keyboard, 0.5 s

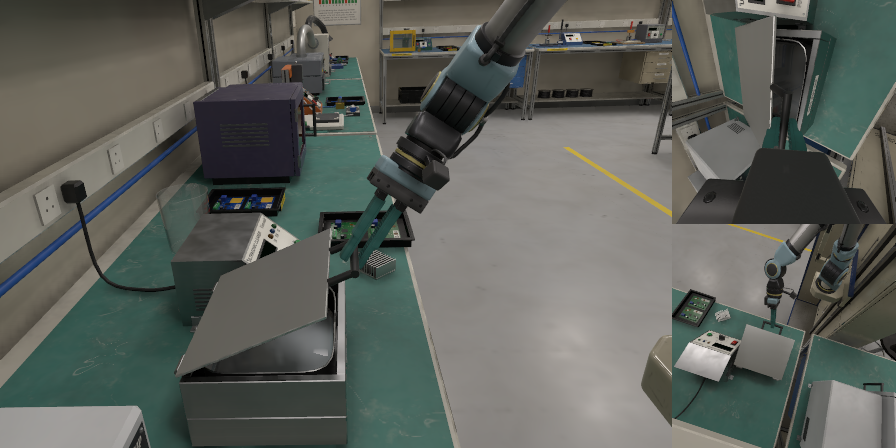R 15 316 604, -55 82 -17, 83 56 -1, 12. Camera 1395, -1 40 91, 100 3 0

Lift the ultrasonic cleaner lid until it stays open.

> a67 r84 w1 x12
